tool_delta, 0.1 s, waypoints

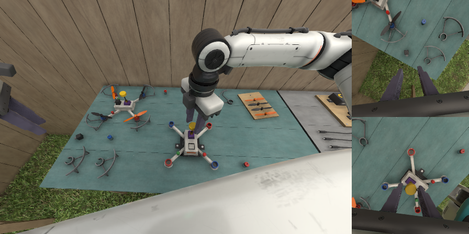R 65 365 235, 0 100 -1, 46 -1 -89, 44. L -482 352 221, 0 100 0, 59 0 -81, 42. Base. Camera 514, 0 80 60, 100 0 0

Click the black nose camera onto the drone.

R501500482500500500500 L512497513 B500500500
